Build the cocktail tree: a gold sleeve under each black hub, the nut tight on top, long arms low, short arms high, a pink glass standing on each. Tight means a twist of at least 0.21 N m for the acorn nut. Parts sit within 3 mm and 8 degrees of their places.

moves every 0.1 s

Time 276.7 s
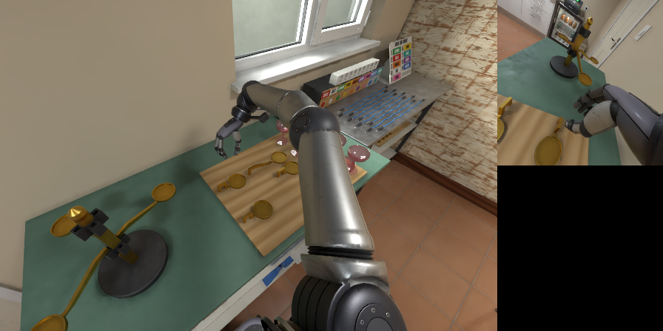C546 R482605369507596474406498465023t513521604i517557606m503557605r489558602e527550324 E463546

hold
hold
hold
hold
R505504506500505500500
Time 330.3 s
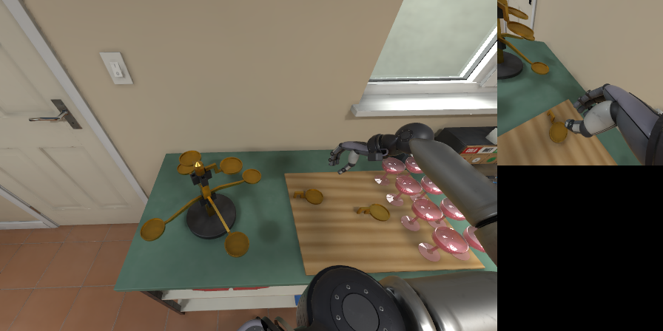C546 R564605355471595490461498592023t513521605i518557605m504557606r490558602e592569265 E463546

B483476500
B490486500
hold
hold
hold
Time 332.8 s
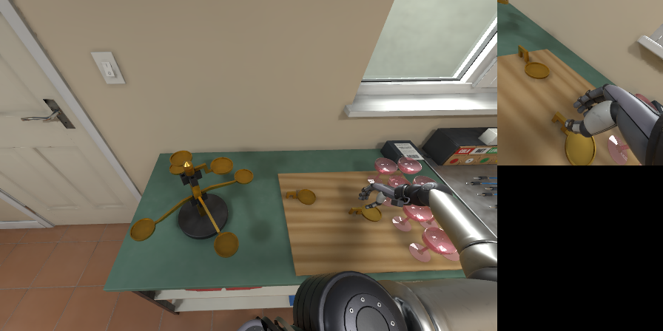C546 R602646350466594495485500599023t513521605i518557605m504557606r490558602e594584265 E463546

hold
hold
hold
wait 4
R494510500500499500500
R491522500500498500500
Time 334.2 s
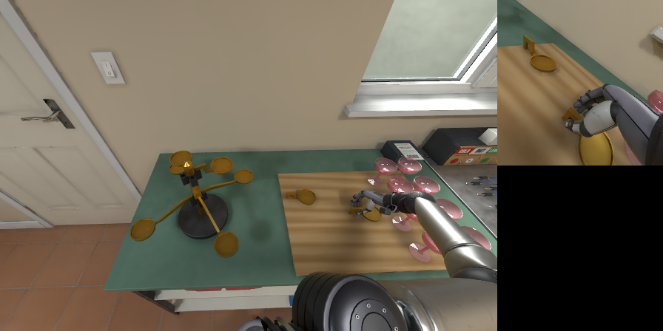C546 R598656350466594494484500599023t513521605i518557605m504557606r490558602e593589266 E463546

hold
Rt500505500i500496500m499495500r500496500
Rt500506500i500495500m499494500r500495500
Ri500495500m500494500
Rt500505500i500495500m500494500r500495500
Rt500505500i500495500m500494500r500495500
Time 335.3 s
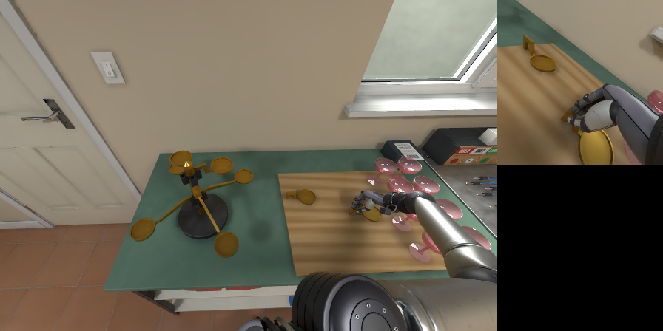C546 R598656350466594494483500599004t513529605i518546606m503545605r489544603e593589266 E463546

Rt504531485i499486492m501491496
Ri499485492r501495497
Rt503529485i498484492r501494497
hold
Rt500530485i493486493r501496498
Rr501496498
R498497500
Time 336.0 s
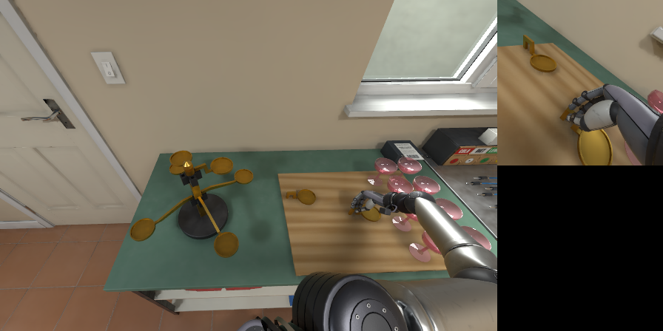C546 R598656350466594494484500599002t516530605i524545605m504544605r490543602e593589266 E463546

R498483500
R499468500i492485493
R499460500
R499461499
R498473499i493484492m500491495r501495498
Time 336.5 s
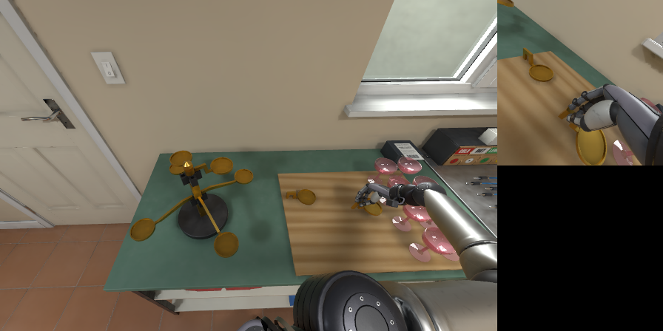C546 R598645350466594494484500599002t515530605i524545605m504545606r489542602e595582263 E463546

hold
hold
Ri500484492
hold
Re499506500
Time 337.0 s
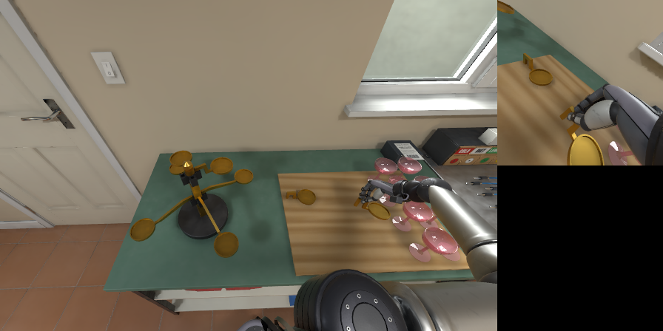C546 R598641350466594494484500599000t515533604i513548605m503544605r490539601e595581262 E463546

Re498513499
Rt499527486r500499500e496522497
R499499501e495525499
Re493527499
Rt498527486i503482492e492527500
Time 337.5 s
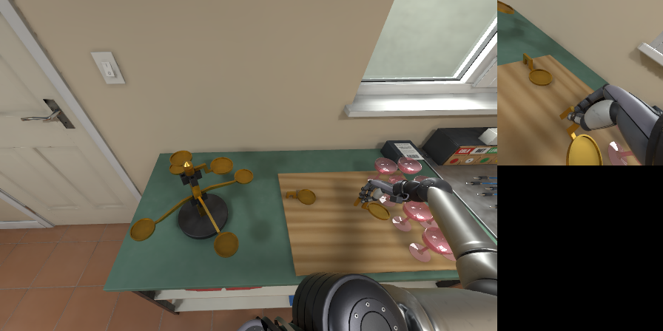C546 R598641350466594494483500599000t515533604i513548605m503544605r490539601e593589261 E463546

Re492523501
hold
Rt497527486r500497499
hold
hold
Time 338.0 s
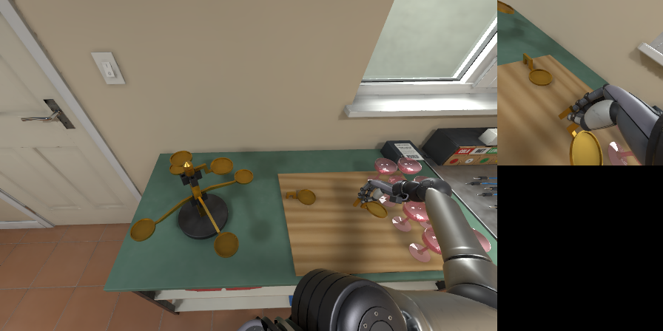C546 R598642350466594494484500599001t515532604i518548605m503545605r489540602e591595261 E463546

R492492499500494499500
R484485498500487499500t496527486
R472480496501477499500
R463480495501470500500e501496513
R457480494501464500500e500496518
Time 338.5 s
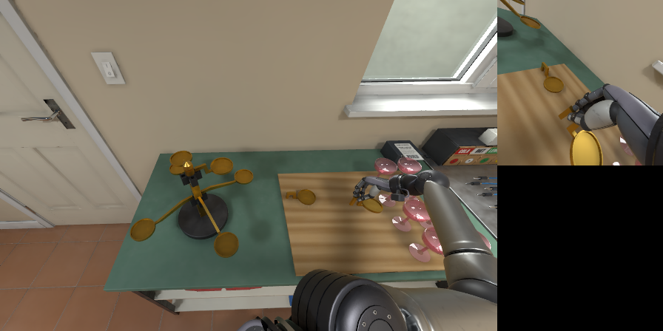C546 R590636349469594488461499592001t515532604i518548605m503545605r489540602e592593263 E463546

R455482494501462500500e499496522
R455482494501460500500
R455483493501460500500t495527486
R456483492500460500500
R457484492500460500500
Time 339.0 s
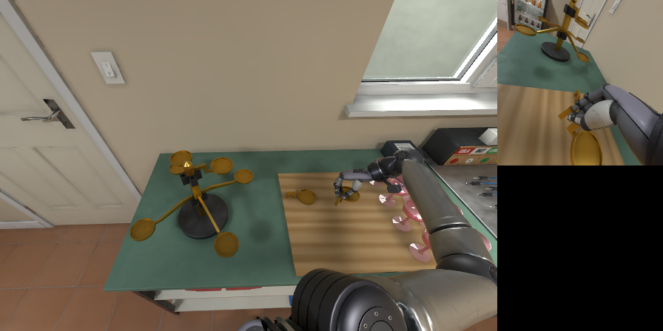C546 R572628345481595474416498554001t514532604i518548605m503545605r489541603e591590273 E463546

R457483492501461500500
R458483492501461500500t495527486r502495497
R458483491501461501500
R459483491500460501500
R460483490500460501500
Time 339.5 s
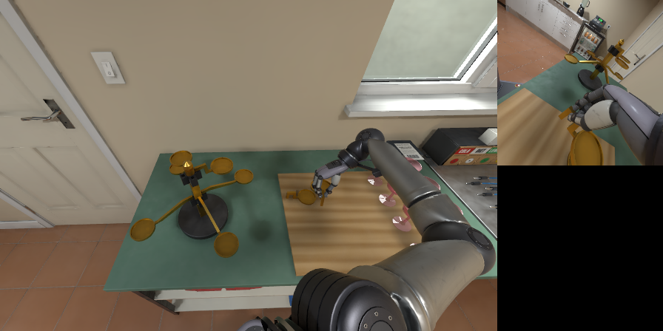C546 R554621341499595469400498495001t514532604i518548605m503545605r490541602e589583286 E463546

R461483490500460501500
R461483490500460501500
R462482490500460501500
R463482490500460501500
R464482489500461501500
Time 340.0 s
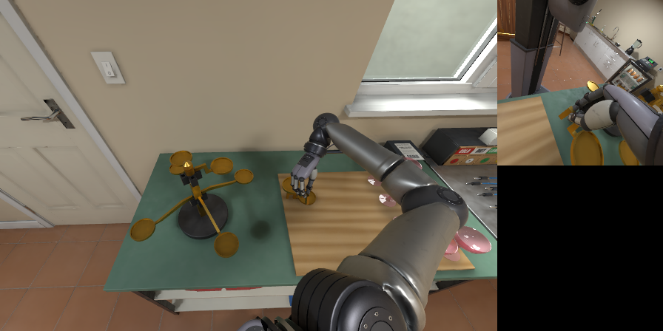C546 R538614337516595474422497438001t514532604i518548605m503545605r490541602e581574300 E463546

R465481488500461501500
R466481488500460501500t494527486r501494497
R467480488500460502500
R468480488499460502500e469471523
R469479488499460501500e467462519
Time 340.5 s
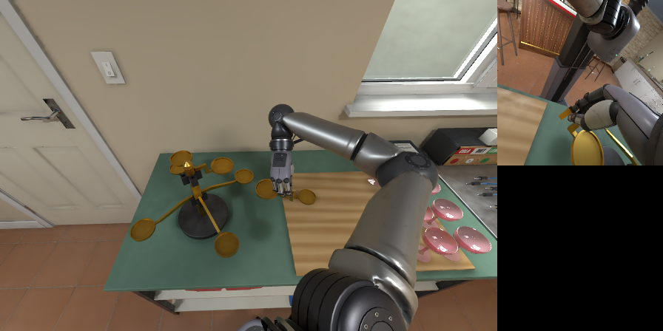C546 R523606332526596488472495404001t514532604i518548605m503545605r490541602e569564312 E463546

R471478488499461501500e465457515
R473479488499462501500e465456510
R476480488499465501500e467459505
R481483490499471501500e473468502
R486487493500479500500e480477500
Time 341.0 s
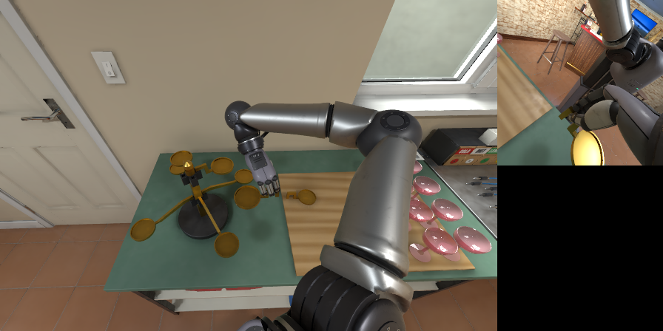C546 R512597328528596502528494404002t514532604i518548605m503545605r490541602e555546316 E463546

R492493496500488500500
hold
R499499498t493527486
hold
hold
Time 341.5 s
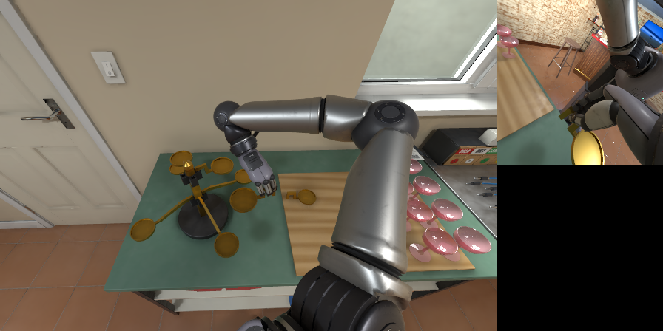C546 R510596327528596505538493408002t513532604i518548605m503545605r490541602e552543316 E463546

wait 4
R500499498
hold
hold
hold
B501501501
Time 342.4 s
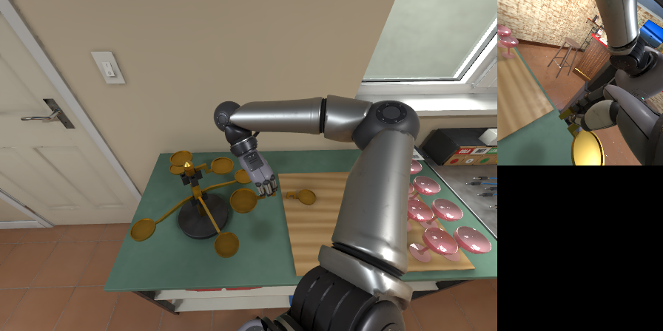C546 R511596327528596505538493408002t513532605i518547605m503545605r490541602e552543316 E463546

B506507510
B515518526
B524530542
B530539554
B532543559
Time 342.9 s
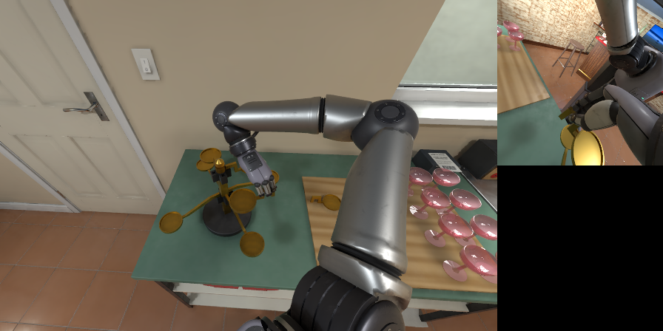C546 R510596327528596505538494408002t513532605i518547605m503545605r490541602e551542316 E463546

B531541557
B527534548
B519523533
Rt493527485i499483492m501493496r501493496 B508510515
hold
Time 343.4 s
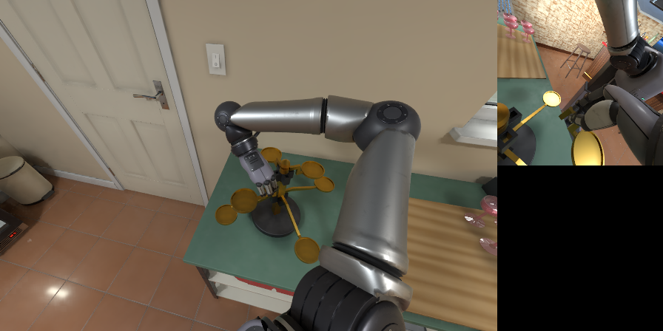C546 R512596327529596505538493408002t513532604i517547605m504545605r490541602e555543316 E463546

hold
hold
hold
hold
hold
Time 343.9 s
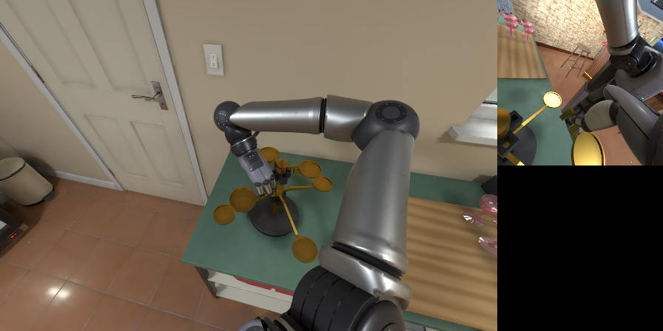C546 R511596327528596505538493408002t512532604i515547605m504545605r489541602e552543316 E463546

hold
R498495510500499500500e492493500
R494491522500498500500e481483499
R492487535500497500500e470477499
R492486542500497501500e463475498
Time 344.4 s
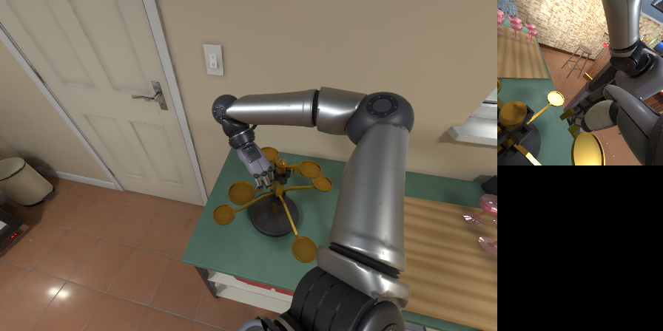C546 R509593334528596505540493408002t512532604i515547605m504545605r489541602e546538316 E463546

R496490537t494527486i502482492m500493497e468482499
R500495528e477491500
R501499515501499500500
hold
R500499500
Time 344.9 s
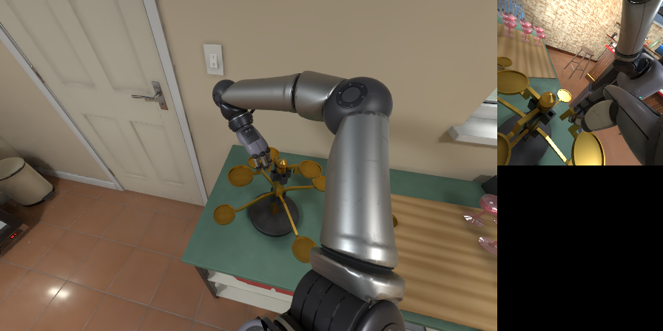C546 R509591345527596505542493409002t512531604i515547605m504545606r489541602e537534316 E463546

hold
hold
hold
R505501499504494502500e507494495
R511503500508489503500e513488489
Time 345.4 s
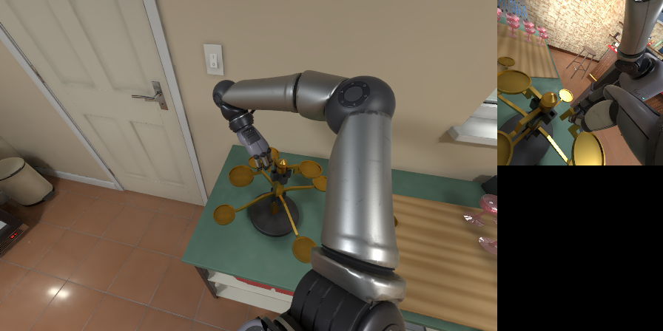C546 R510592346526596509545496411002t512531604i515547605m504545606r489541602e538533315 E463546

R515503500510487502500
R515503499510490501500
R510503499
R505501499503498500500
R501500500
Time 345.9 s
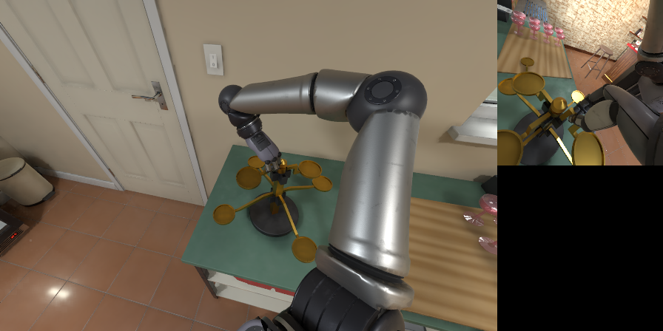C546 R514593346523595522555506416002t512531604i515547605m504545606r489541602e544530312 E463546

hold
hold
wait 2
R499500499501500500500
R498501500
R498502500501500499500
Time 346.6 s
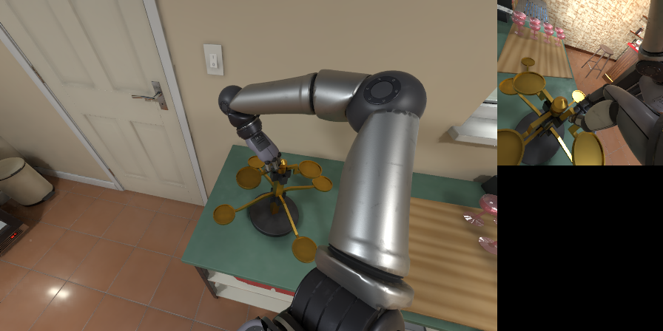C546 R514594347523595522555506417002t512531604i515547605m504545606r489541602e543530312 E463546

R499502499
R499502498
R498501497
R498501496
R497500496
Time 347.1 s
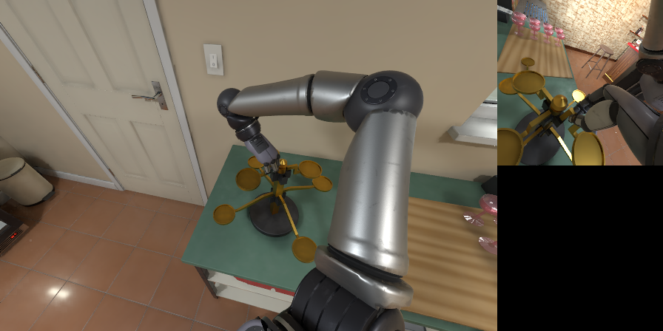C546 R514595346524594523555506417002t512531604i515547605m504545606r489541602e543530312 E463546

R499500498499499501500
R500500501497500502500
R501500502495500503500
R501500503494500503500
Rt495527486
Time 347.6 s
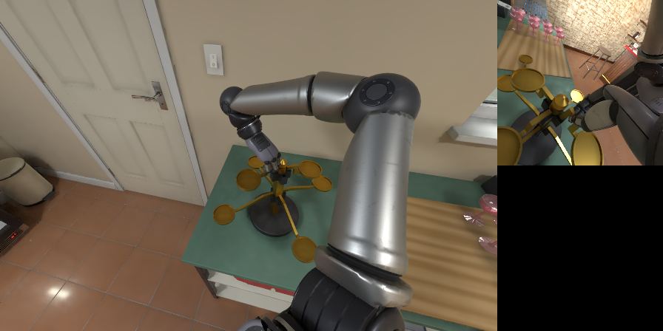C546 R514595347521596517555503416002t512531604i515547605m504545606r489541602e543531313 E463546

hold
hold
R501500502496500503500
R502501503494501505500
R502505503494501505500
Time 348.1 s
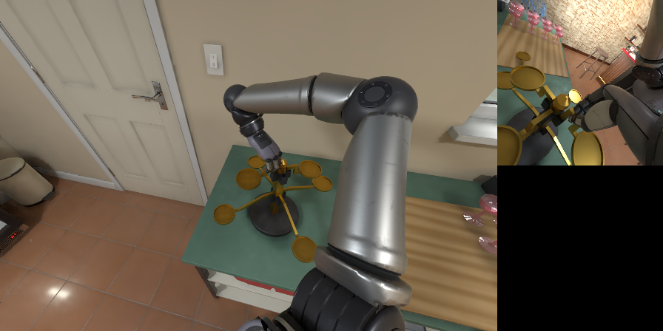C546 R514596348517598512554500416002t512531604i515547605m504545606r489541602e543533314 E463546

R501508501
R500511500
R499512499
R499511499
R499508499
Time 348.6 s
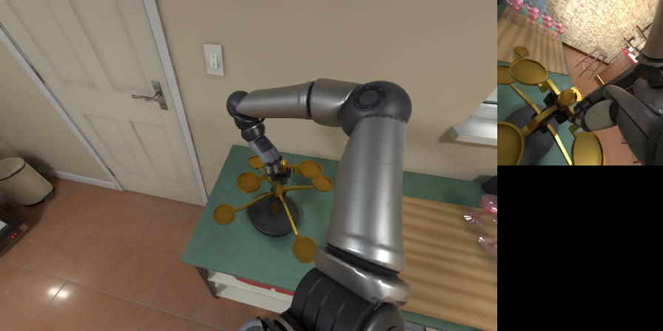C546 R515600348516598510554500416002t512531604i515547605m504545606r489541602e543535315 E463546

hold
hold
hold
Rt498520491i502485493m500494497r501495497
Rt498507497i501495498m500498499r500498499
Rt500499500i499501500m500501500r500501500
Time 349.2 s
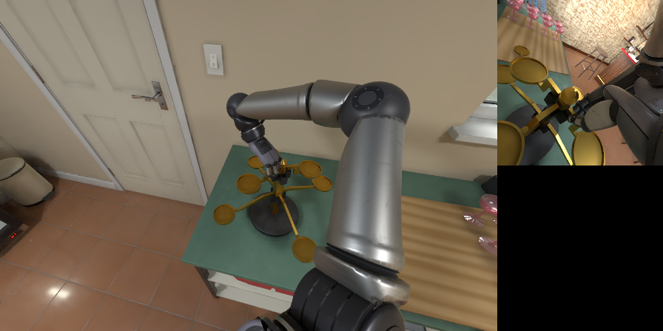C546 R514601348516598510554500416003t513530604i517547605m504545605r489541602e543535315 E463546

R500499500t499499500i498503500m500503500r500503500
Rt499498500i499504500m500504500r500504500
Rt499497500i499504500m500505500r500505500
Rt500491500i500509500m500508500r500514501
Rt500493500i501506500m500508500r500512500
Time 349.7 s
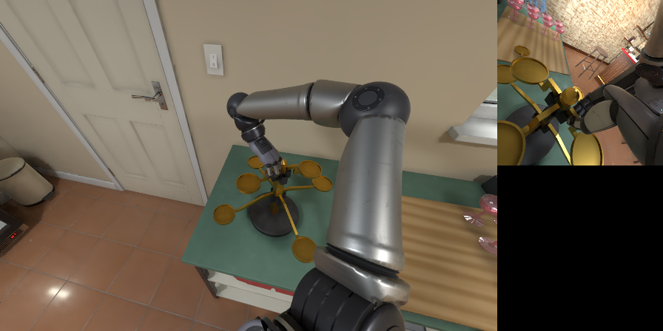C546 R515601348516598510554500416014t512525605i515553605m504551605r489548602e543535315 E463546

Rt501496500r500510500
Ri501501500m499503500
Ri502500500
hold
hold
R497485498
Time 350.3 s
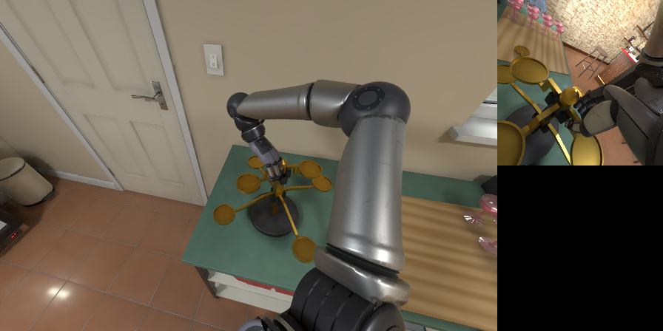C546 R515601348516598510554500416023t513521605i517557605m503557606r489558602e543535315 E463546

R496471496500501500500
R501460496500507500500
R509459496500515500500
R522468498501525499500
R532480500501533499500
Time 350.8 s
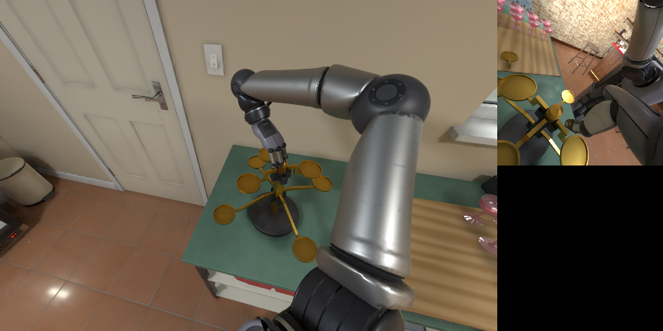C546 R517587347517598508540500409023t513521605i518557605m503557606r489558602e547531312 E463546

R539492501500539498500e526504491
R541501501499541498500e522501490
R541507500499542498500e515495488
R541511500500542497500e510491488
R542514500500542497500e505490489
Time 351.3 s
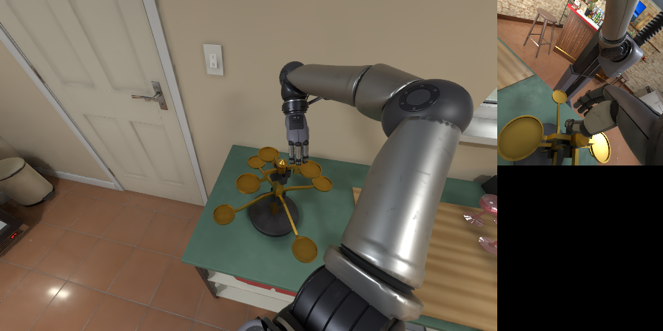C546 R535587347520598495479499402023t513521605i518557605m503557606r489558602e555530307 E463546

R543517500499541498500e502492492
R543519501499541498500e500495496
R542520501499541498500e499499500
R542521501499541498500e498502503
R541523500499541498500e498506506
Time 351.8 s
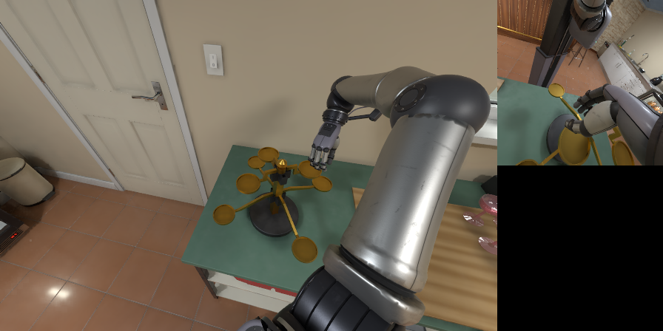C546 R554596347515597481425499434023t513521605i518557605m503557606r489558602e556529305 E463546

R541524500499541498500e500510508
R541525499499541498500e503514509
R541525500499541499500e512518506
R541526499498541499500e517521504
R540527499498541500500e520522502
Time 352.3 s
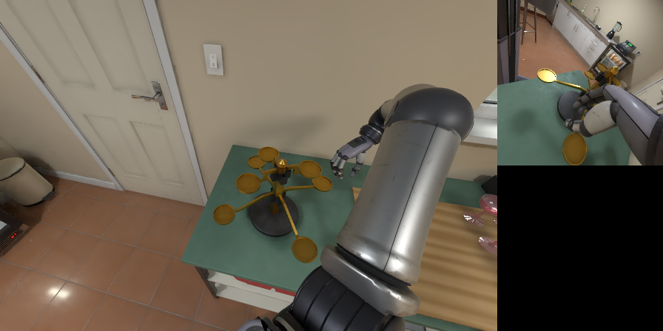C546 R572607348502596473400499492023t513521605i518557605m503557606r489558602e559535308 E463546

R539528498498541500500e518522502
R538528499499541500500e518522501
R538529499499541500500e518522498
R537529499499541500500e517523499
R537530498499541500500e516522498
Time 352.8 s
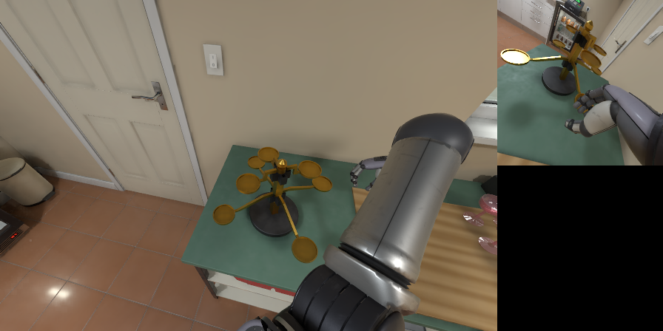C546 R589620348484595475415499553023t513521605i518557605m503557606r489558602e566545308 E463546

R536530498499541501500
R535531498499542501500
R534532498499542501500e514520496
R533533498499541501500e509520498
R531533498499540501500e509518497
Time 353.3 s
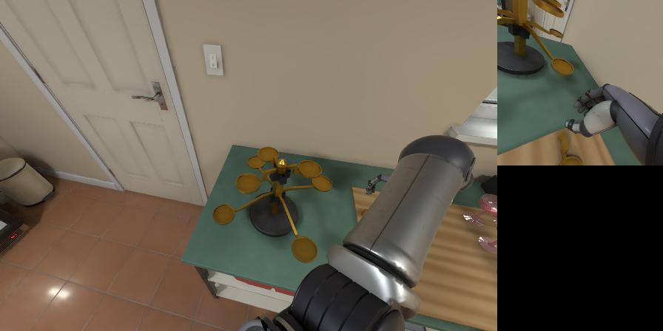C546 R605634348469594488464500593023t513521605i518557605m503557606r489558602e573553307 E463546

R527532499500538501500
R520527499500531501500
R513521499500523501500
R505512500500513500500
R501505500
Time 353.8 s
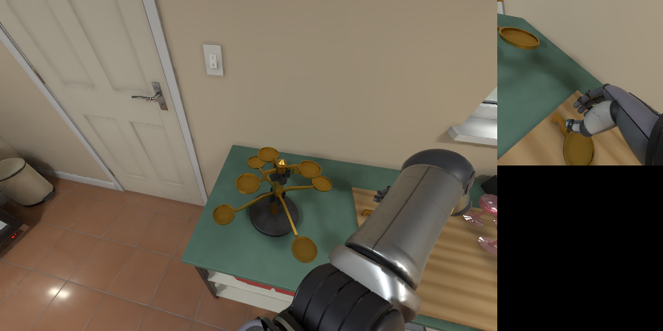C546 R614646348465594502507500600023t513521605i518557605m503557606r489558602e576558305 E463546

hold
hold
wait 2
R498499501
hold
hold
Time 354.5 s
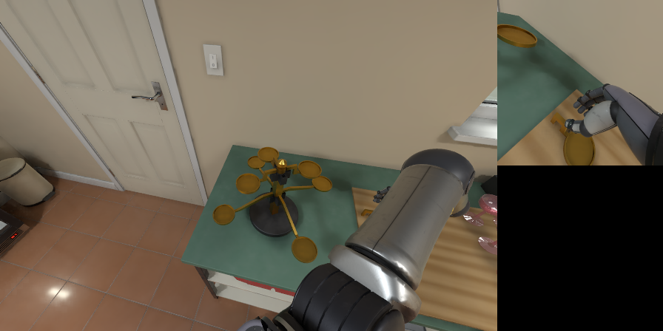C546 R614646348466594502508500600023t513521605i518557605m503557606r489558602e576558305 E463546

hold
R495510500
R490521499501501500500
R488528499
R489526500
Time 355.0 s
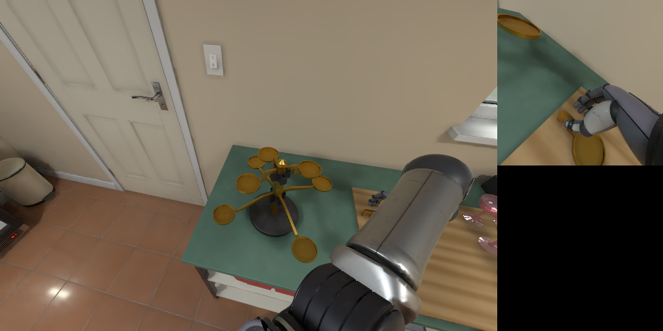C546 R611653348466594503509500600023t513521605i518557605m503557606r489558602e577561304 E463546

R492516501
hold
hold
R499500499
hold
Rt500505500i500497500m500495500r501496500
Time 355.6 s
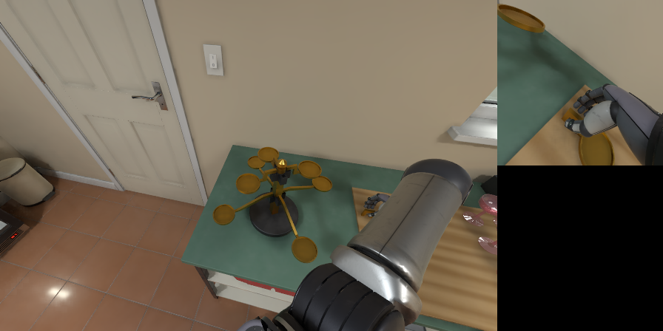C546 R610657348466594504509499600023t513521605i518557605m503557606r489558602e578563304 E463546

Rt500506500i500496500m500494500r501495500
Ri500496500m500494500r500495500
Rt500505500i500496500m500494500r500495500
Rt500505500i500496500m500494500r500495500
Rt500505500i500496500m500494500r500495500
